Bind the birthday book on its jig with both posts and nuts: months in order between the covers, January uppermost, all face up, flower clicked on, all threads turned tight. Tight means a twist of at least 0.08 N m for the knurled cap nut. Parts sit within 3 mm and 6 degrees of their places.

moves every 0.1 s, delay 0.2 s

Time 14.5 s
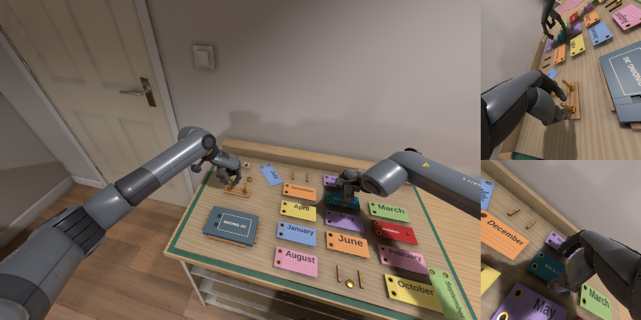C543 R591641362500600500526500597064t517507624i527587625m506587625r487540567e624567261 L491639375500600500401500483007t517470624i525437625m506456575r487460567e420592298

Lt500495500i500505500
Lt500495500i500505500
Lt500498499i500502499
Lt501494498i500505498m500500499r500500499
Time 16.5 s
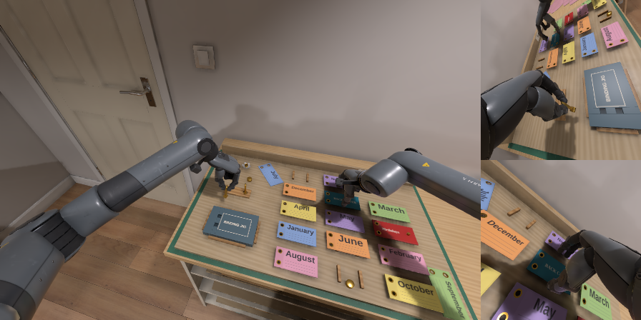C543 R591641361500600500526500597064t517507624i527587625m506587625r487540567e624567261 L489630359487599492404485477000t517461624i524444625m506456567r487458559e412590295

L496506467494496509500t502489497i499510496m500499498r500499498
L497510480
L498512491498499502500t503489496
L499508498t504491497i499508497
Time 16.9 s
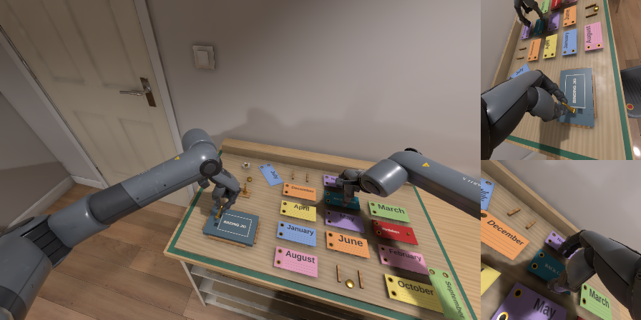C543 R591641361500600500526500597064t517507624i527587625m506587625r487540567e624567261 L486631341470593480411465471000t516461623i524445625m506455565r487458557e408590292

Lt504495498i500505498
Lt504496499i500504498m500501501r500501501
Lt503496499m500501502r500501502
Lm500501503r500501503
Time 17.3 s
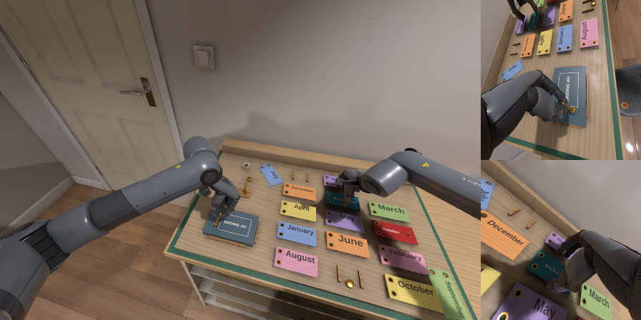C543 R591641361500600500526500597064t517507624i527587625m506587625r487540567e624567261 L485635339469592478412463471000t516461623i524445625m506455564r486457557e407591291

L500499500501498500500
L500499500502495501500
L499499500504491502500
L498499500505488502500
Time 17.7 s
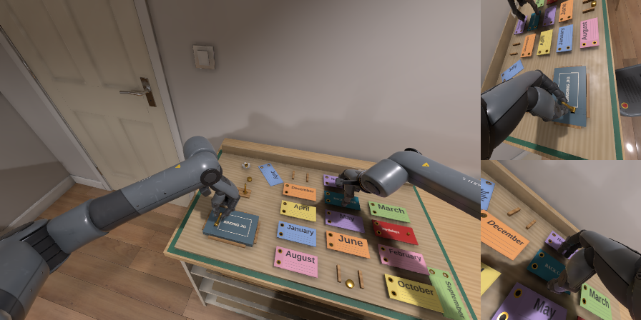C543 R591641361500600500526500597064t517507624i527587625m506587625r487540567e624567261 L485635339469593478412463470000t517462624i524444624m506456566r487458559e407592290

L498499500505486503500
L499499501505486503500
L499500501504490502500
L499500500503494502500m500500501
